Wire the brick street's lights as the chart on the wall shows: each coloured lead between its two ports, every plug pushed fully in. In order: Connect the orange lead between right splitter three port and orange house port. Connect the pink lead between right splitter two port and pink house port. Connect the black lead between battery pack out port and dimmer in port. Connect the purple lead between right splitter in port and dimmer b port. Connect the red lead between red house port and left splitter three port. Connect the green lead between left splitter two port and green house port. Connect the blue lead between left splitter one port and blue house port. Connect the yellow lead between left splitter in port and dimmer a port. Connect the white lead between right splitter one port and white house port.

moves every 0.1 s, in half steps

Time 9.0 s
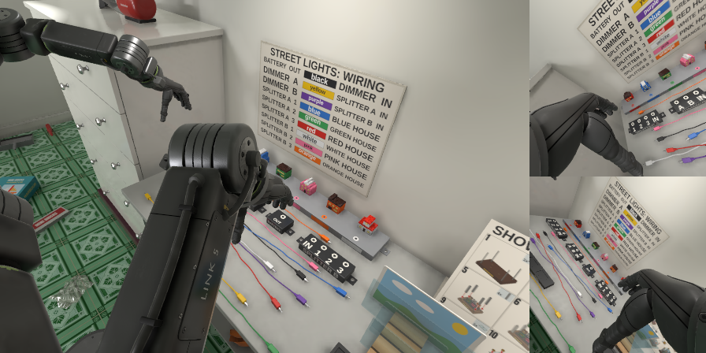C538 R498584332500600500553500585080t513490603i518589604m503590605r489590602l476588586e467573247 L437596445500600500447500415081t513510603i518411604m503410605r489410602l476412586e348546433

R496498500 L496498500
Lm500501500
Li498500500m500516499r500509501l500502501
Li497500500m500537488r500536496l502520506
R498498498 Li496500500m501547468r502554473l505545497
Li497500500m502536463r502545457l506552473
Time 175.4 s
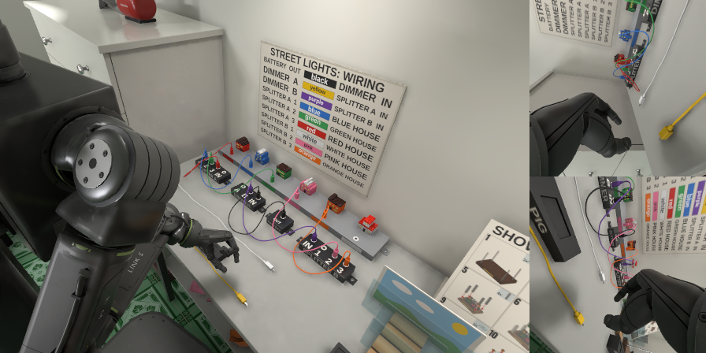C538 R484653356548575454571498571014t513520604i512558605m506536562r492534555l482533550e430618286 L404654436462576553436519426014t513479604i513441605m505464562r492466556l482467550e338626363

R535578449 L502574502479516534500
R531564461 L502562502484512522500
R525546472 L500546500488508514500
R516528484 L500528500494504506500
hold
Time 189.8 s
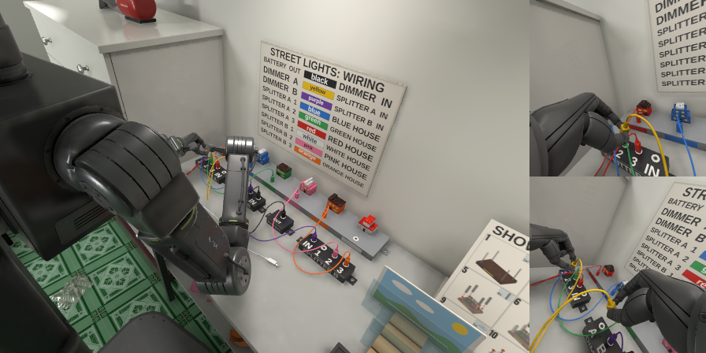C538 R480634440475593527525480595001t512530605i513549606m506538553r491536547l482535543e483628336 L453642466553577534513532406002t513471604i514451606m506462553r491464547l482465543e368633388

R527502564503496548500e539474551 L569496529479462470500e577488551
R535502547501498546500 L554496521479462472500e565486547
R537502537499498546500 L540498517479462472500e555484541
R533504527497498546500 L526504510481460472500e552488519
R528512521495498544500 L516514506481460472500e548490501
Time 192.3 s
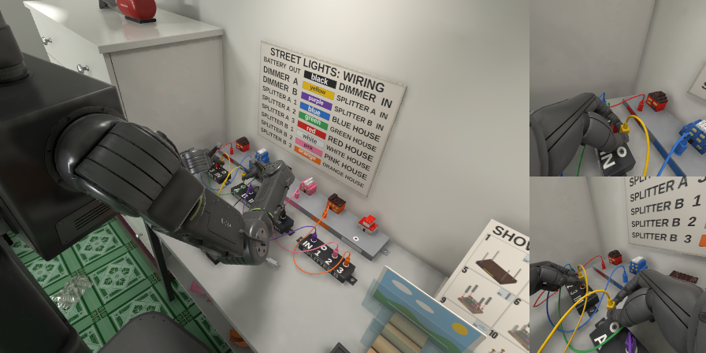C538 R487656451429567520527500596001t512530605i513549606m506538553r491536547l482535543e491621349 L463656470559567546562500421002t513472604i513452605m506462553r491464547l482465543e384629398

R496504490502500502500 L504504490498500498500
R496508486 L506508488496500498500
R496510486502500502500 L504510488
R498512490502500502500 L502510492498500498500
R498512496 L500510496
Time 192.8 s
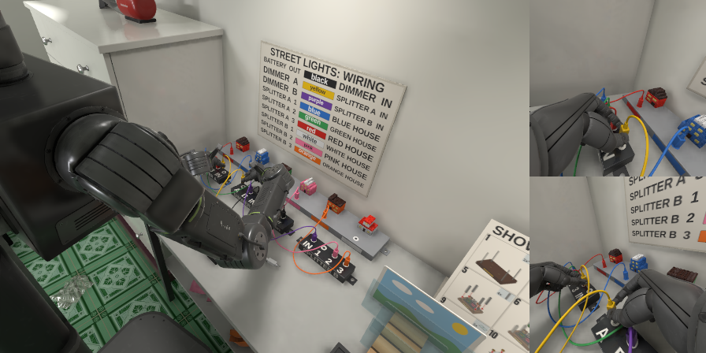C538 R487658449428566521527499596001t512530605i513549606m506538553r491536547l482535543e490622347 L464658469559567545562498421002t513472604i513452605m506462553r491464547l482465543e385630397

R498510498 L500510498
R498510500 L500510500
R498510498 L500510500
R498510498 L498510500
hold
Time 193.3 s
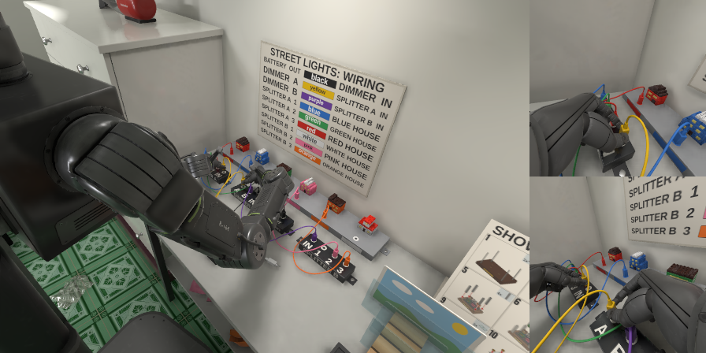C538 R487660449428566521527499596001t512530605i513549606m506538553r491536547l482535543e490622348 L464660469559567544562498421002t513472604i513452605m506462553r491464547l482465543e385629397

hold
hold
hold
hold
R496504500t502516495i503483494 L500502498t502486495i503514494
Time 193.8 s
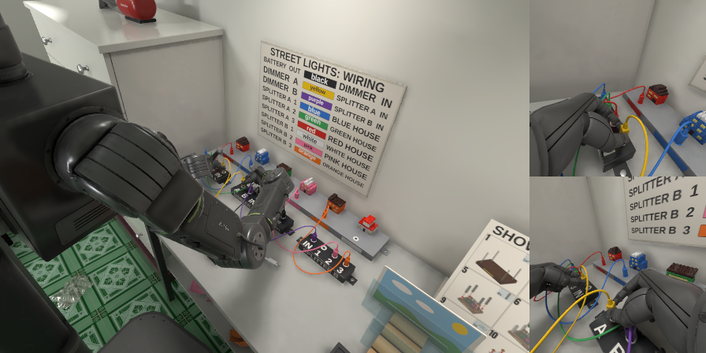C538 R487660449428566521527499596001t513530605i513549606m506538553r491536547l482535543e490622348 L464661469559567544562498421002t512472604i513452605m506462553r491464547l482465543e385629397

R496506498t503527488i505473487m500500501r500500501l500500501 L500504498t503476490i505524488m500500501r500500501l500500501
R496510498t505536480i507465478 L500506498t505467482i507532480
R496512498m499500500r500501500 L500510498t505467482i506532480r500499500
R496516498m500500499 L500512498t505467482r500500499l500500499
R496518498l500500499 L500516500m500500499
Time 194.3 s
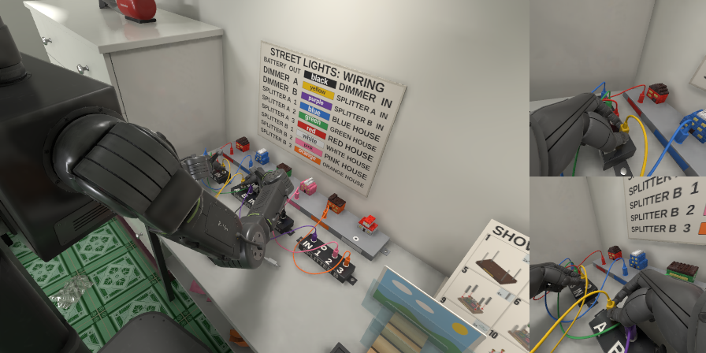C538 R487662449428566521527499596000t512531605i514548606m505538553r491536548l481535544e490622348 L464662468559567545562498421000t513470604i514452605m506462553r491464547l481465543e385629397

R496516500i507465478 L500516500i507533479r500500499
R496516500 L500512500
R496518500 L500514500
R496518498 L500516500
R496518498 L500516500
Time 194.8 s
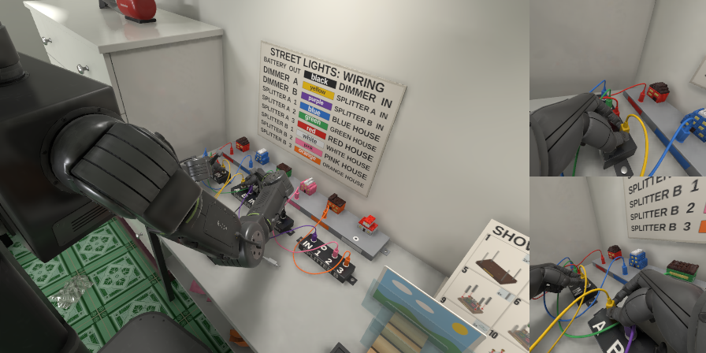C538 R487663449428566522527498596000t514531605i514548606m506538553r491536547l481535543e489622349 L464663468560566545562498421000t514470604i514452605m506462553r491464547l481465543e386629397

R496520498 L500518500
R496522498 L500518500
R496518500 L500520500
R496520500 L502520500
R496522500 L502522500
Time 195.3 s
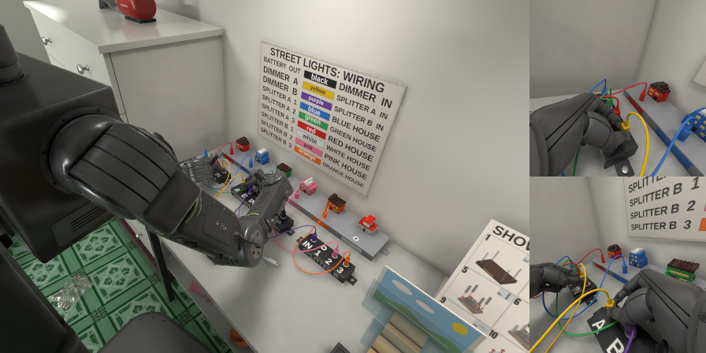C538 R487664449428566522527498596000t514531604i514549606m506538553r491536547l481535543e489622349 L464664468560566545562498421000t516470604i514452605m506462553r491464547l481465543e386629397

hold
hold
hold
hold
L502518502
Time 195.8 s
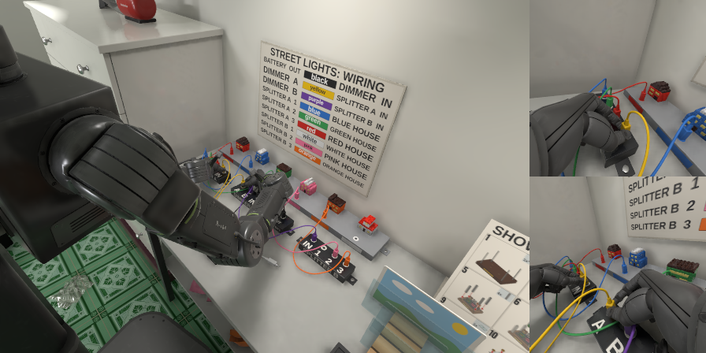C538 R487664449428566522527498596000t514531604i514549606m506538553r491536547l481535543e489622349 L464664468560566545562498421000t518470604i514452605m506462553r491464547l481465543e386629397

hold
hold
L502520502
L500520502
hold
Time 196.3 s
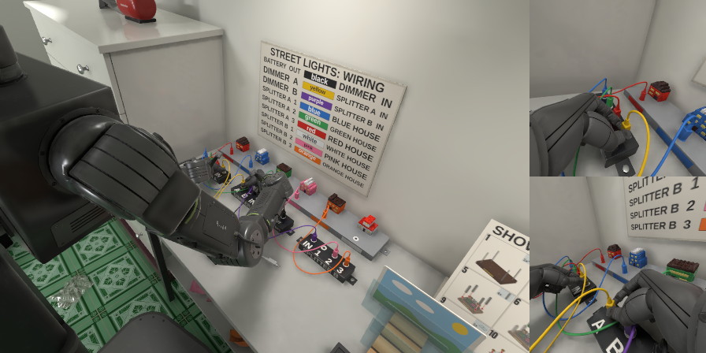C538 R487664449428566522527498596000t514531604i514549606m506538553r491536547l481535543e489622349 L464664468560566545562498421000t518470604i514452605m506462553r491464547l481465543e386629397

L500520504
hold
hold
L502520504
hold
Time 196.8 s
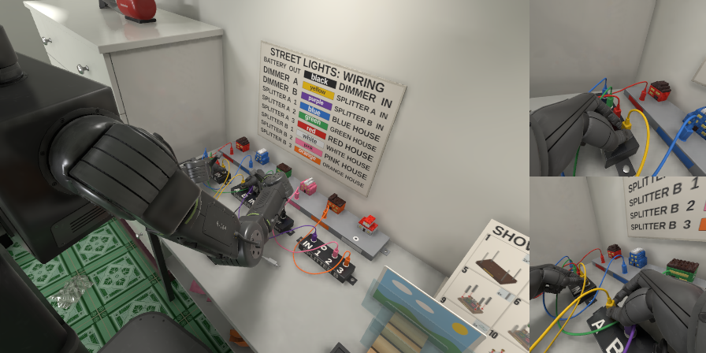C538 R487664449428566522527498596000t514531604i514549606m506538553r491536547l481535543e489622349 L464664468560566545562498421000t520470604i514453605m506462553r491464547l481465543e386629397

hold
hold
L500508502t499470485i506529483m500500501r500500501l500500501
L498500500500500500500t497484493i503516492m500500503
L500496500t494500499i500499499m500501507r500502504l501501504
L500492500498500500500t493506500i499492500m500501508r500502507l501502506
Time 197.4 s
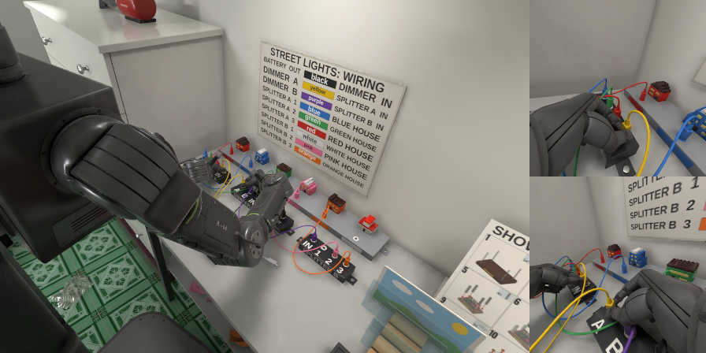C538 R487664449428566522527498596000t515531605i514548606m506538553r491536547l481535543e489622349 L464664468560566545562498421002t519472604i513452605m506463556r492464548l481465544e385630397

L502486502t492506501i499491501
L502482504496500500500t494505501i499492501m499500504
L502486504t498502500i500497500r500500502
Lt501500500i500501500l500500501
hold
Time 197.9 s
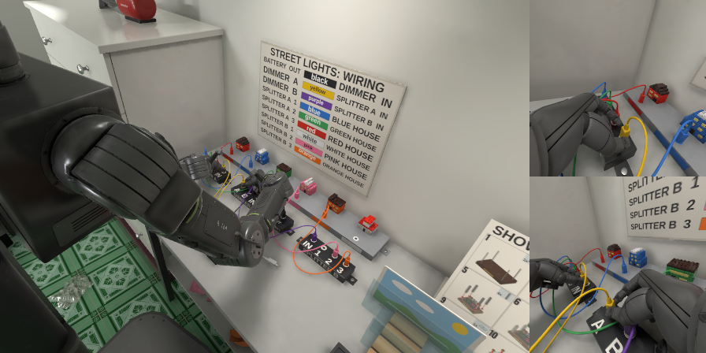C538 R487664449428566522527498596000t515531605i514548606m506538553r491536547l481535543e489622349 L464661468560567544562497421011t511477604i513444605m505463563r492466555l482467549e386630396

Lt501496500i500502500
Lt500495500i500505500
Lt500495500i500505500
Lt500495500i500505500
Lt500495500i501506500
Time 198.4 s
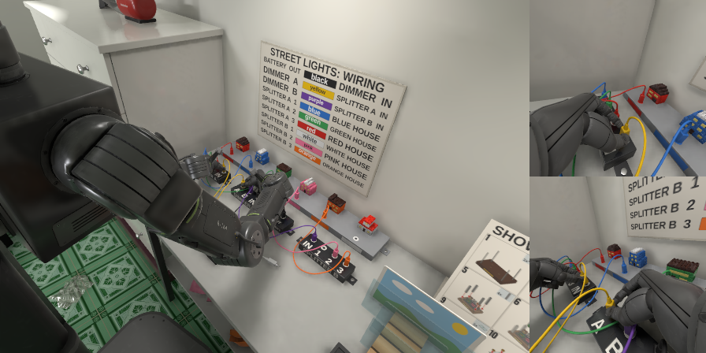C538 R487664449428566522527498596000t515531605i514548606m506538553r491536547l481535543e489622349 L464661468560567544562497421004t512472605i513449606m505463563r492466555l482467550e386630396

Lt500501500
Lt501486495i502515495m500500499r500500499l501500499
Lt503472487i505527486m501500497r500500497l501500498
Lt505462480i508534478
Lm500500497l501500498
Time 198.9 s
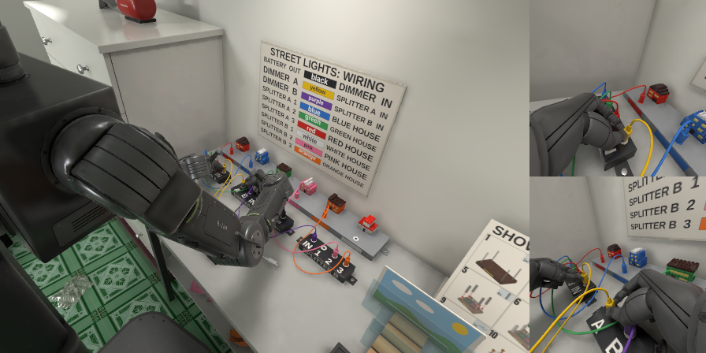C538 R487664449428566522527498596000t515531605i514548606m506538553r491536547l481535543e489622349 L464661468560567544562497421000t512466603i514456604m505463561r492466554l482467549e385630396

Lt506479488i505524485m500500497r500500498l500500498
L506504500t507487493i504518489r500500498l500500498
L508506498t505512506i499491503m500500504r500500503l500500503
L508508496t505509506i498490503m500501504
Lt505507505l500500503
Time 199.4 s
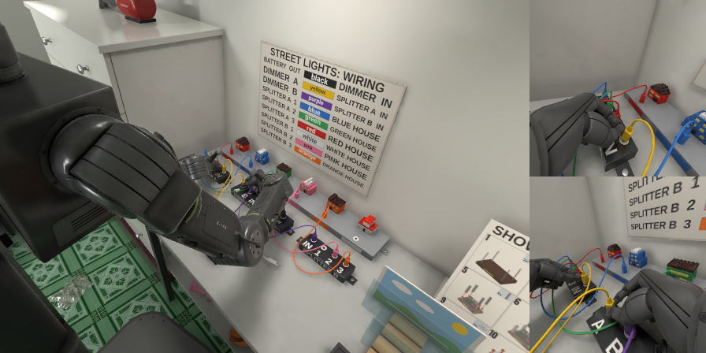C538 R487664449428566522527498596000t515531605i514548606m506538553r491536547l481535543e489622349 L464662468560567545562497422000t507459601i515458603m505463561r492466554l482467549e385630396

Lt506503503
L504504502t506502503i499495502
R500502502500500500500 L500502502
Lt506499500i500504499m500500499
Lt507498499i501505498m500501498r500500499l500500499
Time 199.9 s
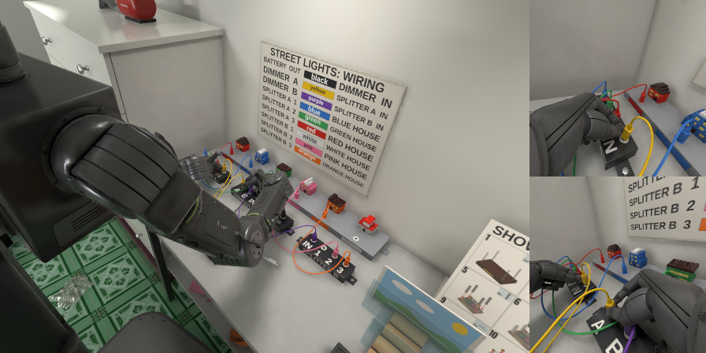C538 R487664449428566522527498596000t515531605i514548606m506538553r491536547l481535543e489622349 L464662468560567544562497421000t507457603i514455605m505462563r492466555l482467550e385630396

Lt507496499i501506498r500500498l500500498
Lm500501498
Lt506497500m500501498
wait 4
R500502502
R502492502t503531484i506469482m500500501l501500501 L496498494r500500499
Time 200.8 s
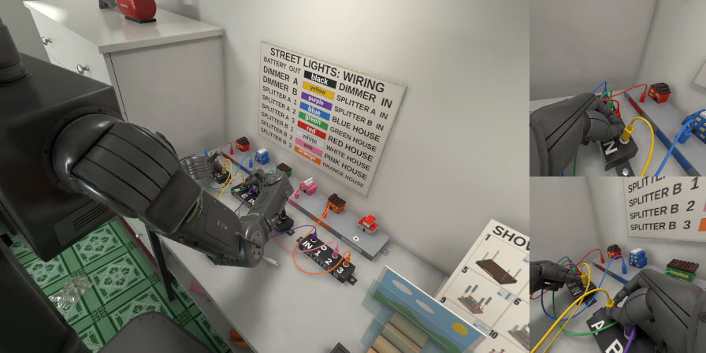C538 R487663449428566522527498596000t514530605i514548606m506538553r491536547l481535543e489622349 L463662468560567544562497421000t507457602i515457604m505462561r492466553l482467548e385630396

R502482502502500500500t500515493i502485492m500500503r500498503 L490494490m500501499
R502480502t499497499i500503499m499500506r500498506l501499504 L486488488t506502502i499500500r500499500
Rt499492500i499509500m500499505r500498507l501498506 L486482486t506513503i499492501m500501500r500500502l500500501
R504484500t501492500i499511500 L488478488t507516501i498486501m500501501
Rt501494500m500500502 L492480492t507513501
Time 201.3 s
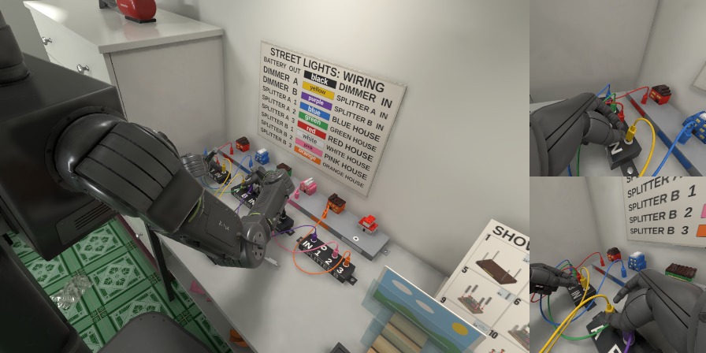C538 R488661450428565522527497596012t513522605i513556605m506537559r491534555l482533549e490622348 L461659466560567544562497421000t512468604i514449605m505463562r492466554l482467549e383631394

Rt501498500i500503500m500500502r500500501 L496484498t503513500r500500501l500500501
Rl500500501 L500488500r500500501
Rt500501500i500499500m500500502 L508490502
L514492504
L518496508
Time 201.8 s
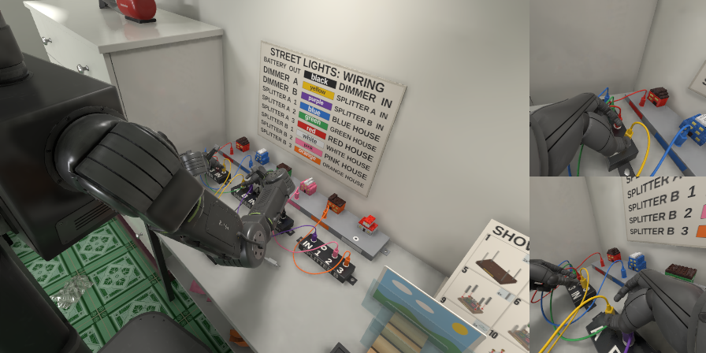C538 R488661450428565522527497596013t513521604i513558605m506537561r491534555l482533550e490622348 L463657467560567544562497421011t513477604i513444605m505463562r492466555l482467550e383630395

Rm500500501 L516498510
L514498510
L510498508
hold
hold
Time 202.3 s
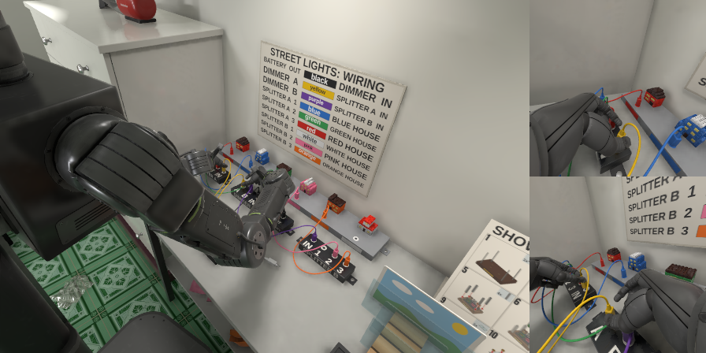C538 R488661450428565522527497596013t513521604i513558605m506537562r491534555l482533550e490622348 L465657469560567544562497421012t513478604i513444605m505463562r492466555l482467550e386629396

L500498500
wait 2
L498498500t500496500i500503500
L496498500502500502500t500493499i500505499l501500500
Lt500498500i500501500
L496498498t500496500i500503500
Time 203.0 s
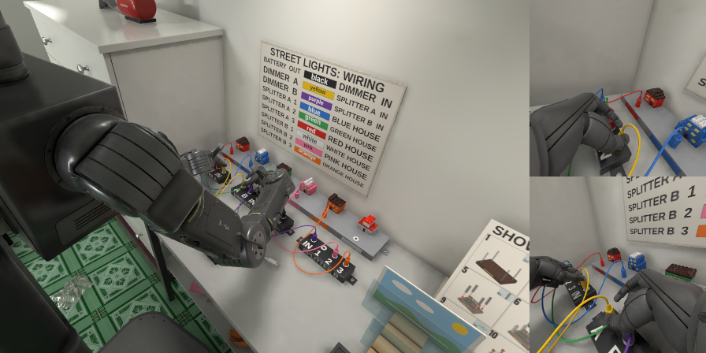C538 R488661450428565522527497596013t513521604i513558605m506537562r491534555l482533550e490622348 L465657469559567545562498421005t513473604i513448605m505463562r492466555l482467550e387629396

Li500502501
Lt500497500
Lt500497500i500504500
Lt501490497i502510496m500500499r500500499
Lt500499500i500502500m500501500r500500501
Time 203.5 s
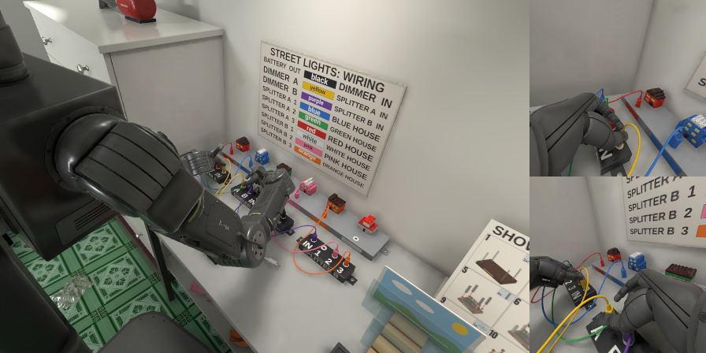C538 R488661450428565522527497596013t513521604i513558605m506537562r491534555l482533550e490622348 L465657469559567545562498421000t513468604i514454604m505463562r492466555l482467550e386629396

Lt500494498i501506498r500500499
Lt501485494i502515494m500500498r500500498l500500498
Lt503477489i505524488m500500497
Lt502479490i504521489r500500497
Lt502481491i504519490m500500497l501500498
Lt502483493i503517492r500500498
L498500500t502485494i503515493m500500497r500500498l501500498
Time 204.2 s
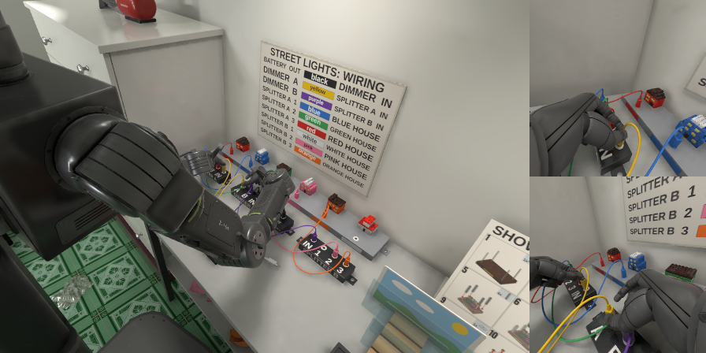C538 R488661450428565522527497596013t513521604i513558605m506537562r491534555l482533550e490622348 L465657469559567545562498421000t513467603i514455605m505463558r492466551l483467546e386629396

L498502500t501487495i502514494r500500498l500500498
L498506500t501489496i502512495m500500497r500500498
L498510500t501492497i502509497r500500498l500500498
L498514500m500500498l500499499
L498518500m500499498r500499498l500499499
L498522500
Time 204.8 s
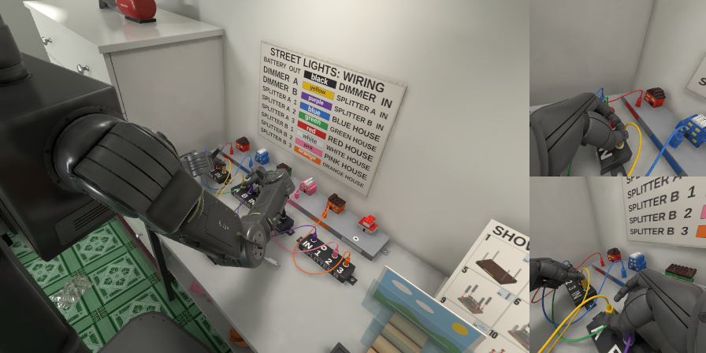C538 R488661450428565522527497596013t513521604i513558605m506537562r491534555l482533550e490622348 L465658469559567545562498421000t515467604i515455605m505463554r492466548l482466544e386629396

L498524500
L498526500498500500500t498494498i500505498r499499500l500499500
Lm500500501
Lm500501502r499499501l500500501
Lm500501503r500500502
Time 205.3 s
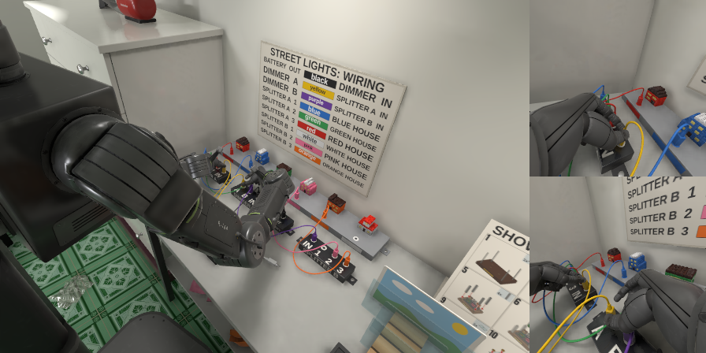C538 R488661450428565522527497596013t513521604i513558605m506537562r491534555l482533550e490622349 L465660469560566545562498421000t516468604i515455604m505462553r491465548l482465544e386629396

Ll500501502
Lm500500502r500500502
hold
Lm500500501r500500501
L500506500t498498499i500501499m500500502r500500501l501500501
L500500500500500500500t497505501i498493501m500500504r500501503l501501503
L500496500t497510501i498488501m500500505l500501503
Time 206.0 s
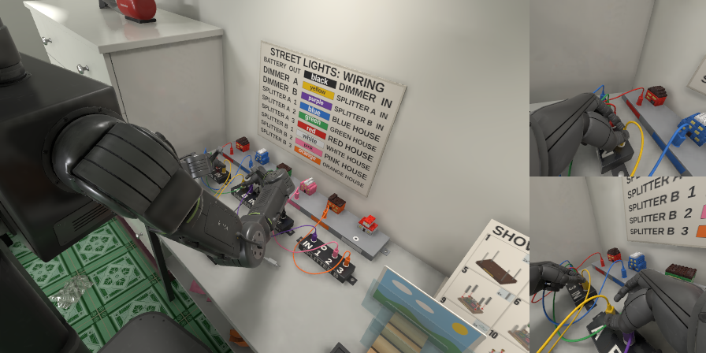C538 R488661450428565522527497596013t513521604i513558605m506537562r491534555l482533550e490622349 L465660469560566545562498421000t515469604i515455604m505463559r492465552l482467547e386630396

Lt498510501i498487502r500501503l500501503
L498496498t499507500i498490501r500500502
Li500497500r500500502
hold
hold
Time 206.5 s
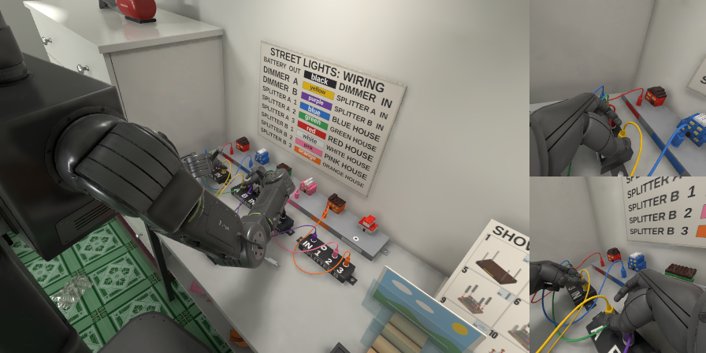C538 R488661450428565522527497596013t513521604i513558605m506537562r491534555l482533550e490622348 L465659469560566545562498421013t512479604i513443605m505463562r492466555l482468550e386630396

hold
hold
R502484496t500499500i500501500 L494484494t500501500i499499500
R510466494 L488468490e486502502
R518438490500502496500 L482444486502502502500
R522418486502506492500 L480428486502506504500
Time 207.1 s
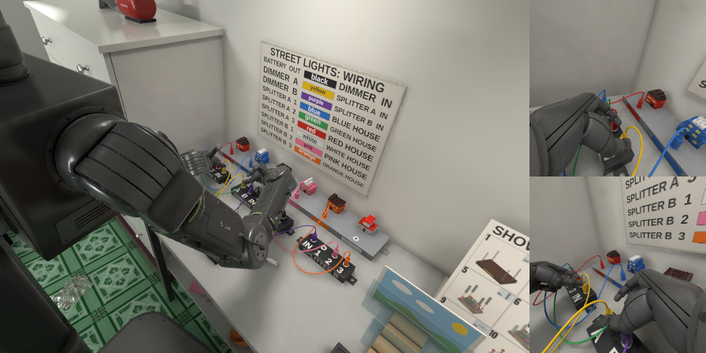C538 R489658449428565522527497596014t513521604i513558605m506537562r491534555l482533550e491622347 L464657468560566545562498421014t512479604i512442605m505463562r492466555l482468550e384630396

R520426478508514484500 L482434490504516512500
R511448470512520476500 L486452494506526520500
R503470462513524470500 L486474498511534528500
R499484458513526468500 L484486500511538530500
R497492452511526468500 L482494502513540532500
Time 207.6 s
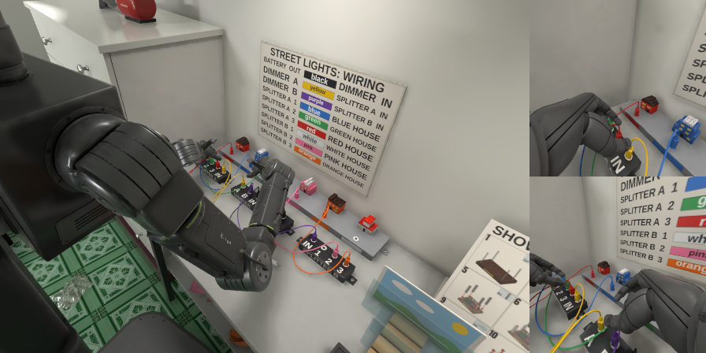C538 R493647444443574535538486591015t513520604i513559605m506537562r491534555l482533550e492625335 L460647467557572538547509412015t512480604i512442605m505463562r492466555l482468550e378630399

R497496446507526466500 L478496502513540532500e445492543
R497496438505524466500 L474496502515540532500e441488545
R499496432503524464500 L470496501515540532500
R499496424501526464500 L466498501515540532500
R499498420497526462500 L464498499515538532500
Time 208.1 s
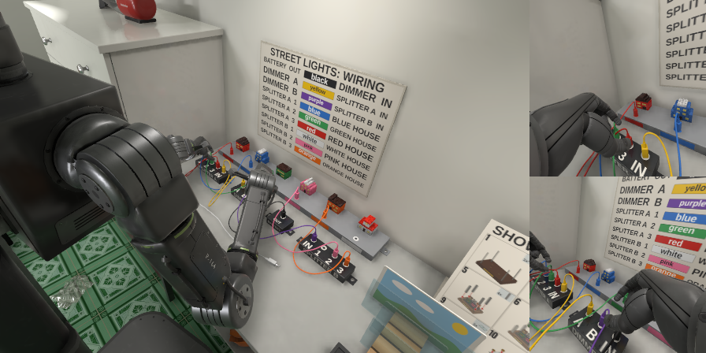C538 R494647434466582545548473584015t513520604i513559605m506537562r491534555l482533550e482629320 L456646467551580532521524405015t512480604i512442605m505463562r492466555l482468550e366628407

R498498416493526462500 L460498499517536534500
R500500414491526462500 L458498499517536534500
R502502412487526462500 L456500497519536536500
R502506410485526462500e425498437 L456504497519534536500
R500508408481526462500e437492437 L454508495519532536500
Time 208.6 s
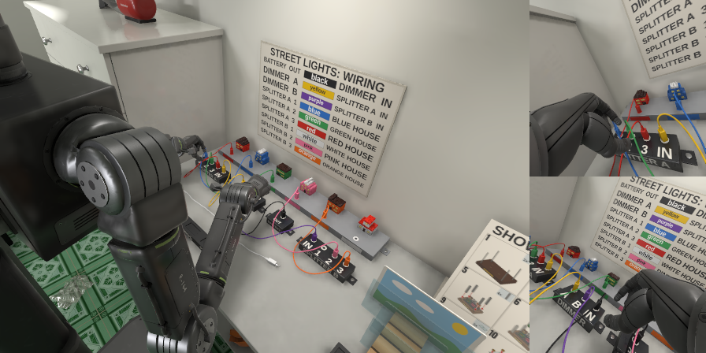C538 R495647416499590544554463576015t513520604i513559605m506537562r491534555l482533550e467631307 L447647466537588530487537408015t512480604i512442605m505463562r492466555l482468550e354624413

R502512404477526462500e451486435 L452510495519530538500
R502516402473526462500e457482439 L452514495519528540500
R502520402469526465500e451480443 L450518495519526542500
R504524402465524467500e457480449 L450524493519524542500
R508530404463524469500e475480454 L448528493519520544500
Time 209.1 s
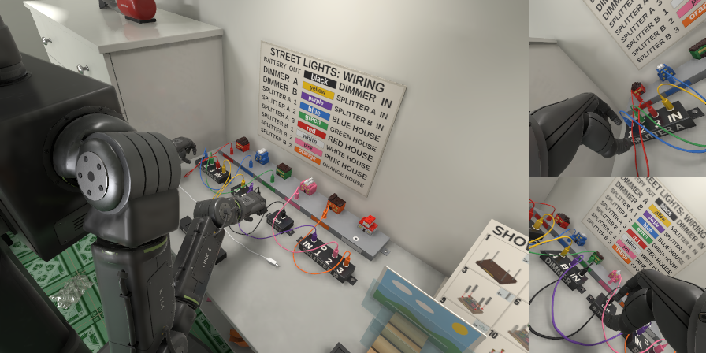C538 R497649398526592529557462573015t513520604i513559605m506537562r491534555l482533550e457628294 L438650466521591536462541417015t512480604i512442605m505463562r492466555l482468550e344618418

R514534408459522471500e485484462 L450532491517518544500
R520538414457520473500 L452536487517516546500
R525542424456520477500 L456538483515512548500
R527544435452518481500 L460540479513510548500e498494506
R527542449450518485500 L466540479509506550500
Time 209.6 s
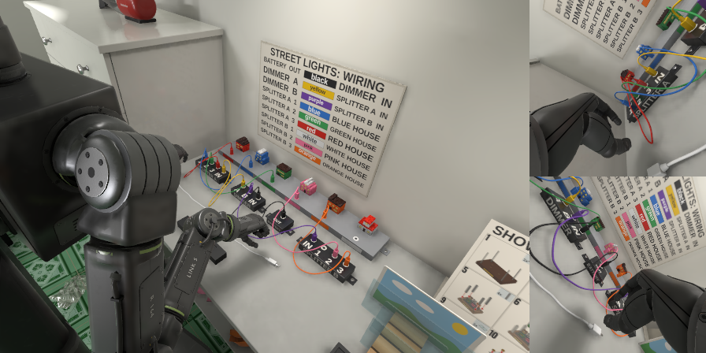C538 R501656381545589499561470573015t513520604i513559605m506537562r491534555l482533550e454625289 L428657464497589545441535427015t512480604i512442605m505463562r492466555l482468550e340616419

R527540461450516487500 L472538479507504550500
R524536474448516491500e485522554 L480534478505502552500e528522487
R520530484450514495500e483524562 L486528480503502550500e535532471
R512524492456512499500e473522565 L490524484501500548500e541538463
R506518496466510501500e467516559 L494520488499500544500e543538459
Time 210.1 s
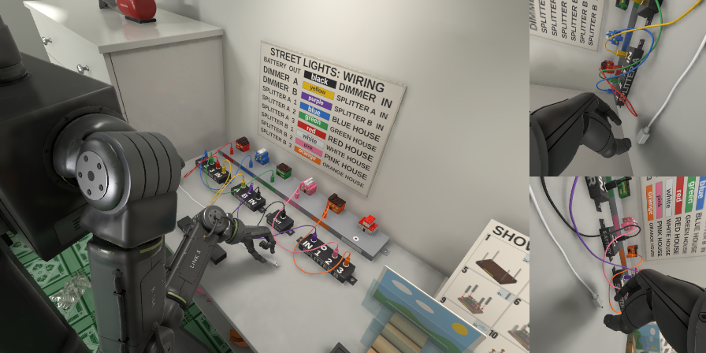C538 R507663373550578463568492573015t513520604i513559605m506537562r491534555l482533550e452629299 L422664460467580549429514430015t512480604i512442605m505463562r492466555l482468550e345619417

R500514498478506500500e471510543 L498514492499500536500e539534461
R498510498486504500500 L498508494498500526500e531528463
Le520520474
hold
L500500498
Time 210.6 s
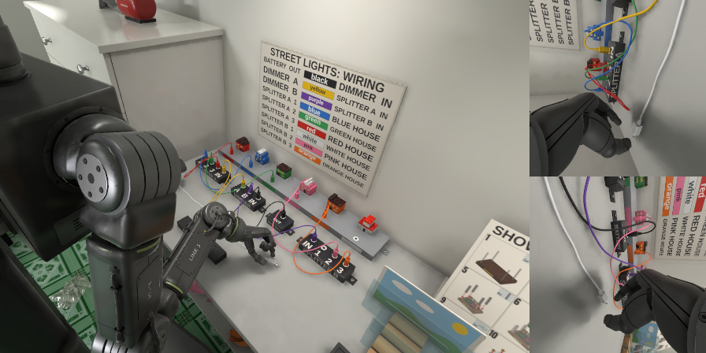C538 R507665373548574453570500572015t513520604i513559605m506537562r491534555l482533550e448631304 L421666459453574548428500430015t512480604i512442605m505463562r492466555l482468550e350625410

hold
L500500500500500500500
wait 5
R500500498
hold
hold
R504504504502486500500 L500502496
R508510510502474502500 L500508496e504506484
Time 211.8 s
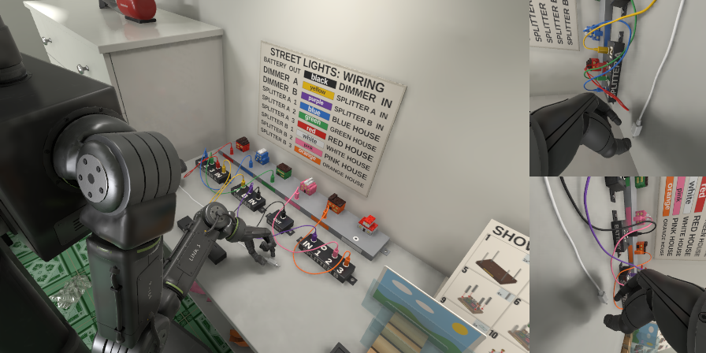C538 R507666373548574453570500572015t513520604i513559605m506537562r491534555l482533550e449631304 L421666460453574548428500430015t512480604i512442605m505463562r492466555l482468550e351625410

R510516514502468502500 L500514496e506510476
R510520512502470502500 L500520496e507512472
R506524510500478500500 L500524496498500500500e508512474
R504524504t500503500i500498500 L500524498t500497500i500503500e508512476
R500520502t500505500i500496500 L500520498t500495500i500505500e508510476
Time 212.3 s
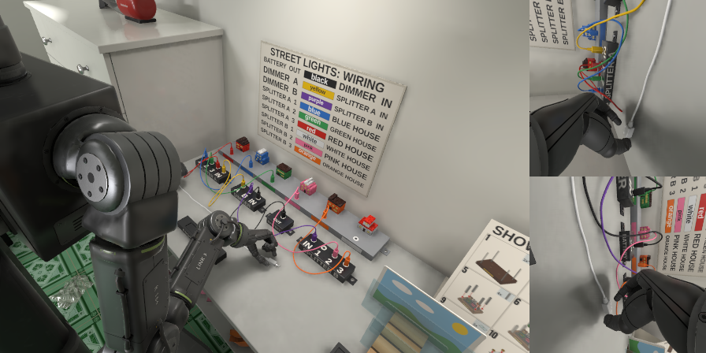C538 R509669375555574463556500583015t513520604i513559605m506537562r491534555l482533550e454630300 L421669459453574548428500430015t512480604i512442605m505463562r492466555l482468550e352627406

R500514500i500496500 L500514498i500505500e506510478
Rt500504500i500496500 Lt500496500i501506500
Rt499504500i500496500 Lt500496500i501505500
Rt499504500i500496500 L498500498t500496500i501505500
Rt500504500i501495500 Lt500496500i500505500
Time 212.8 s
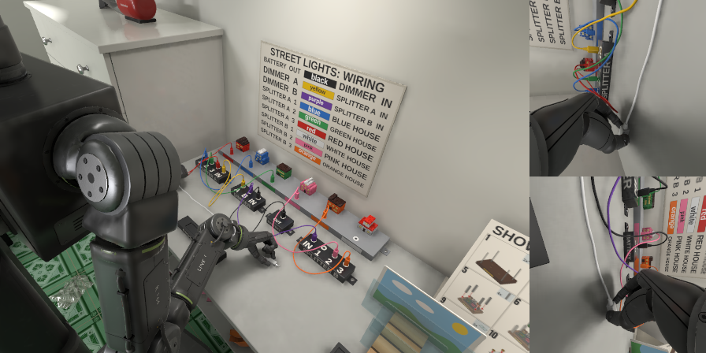C538 R509672376556574463555500584004t512527605i513552605m506537562r491534555l482533550e454630300 L421672459453574548428499430004t513473604i513450606m505463562r492466555l482468550e353628403

Rt500505500i500495500 Lt500499500i500502500
Rt500501500i500498500 Lt501495498i501506497m500500499r500500499
Rt501505498i501495498 Lt501490497i502511496m500500497r500500497l501500498
Rt501509496i501491496m500500497r500500498l500500498
Rt501511496i501490496l501500498 Lt501489497m500500497
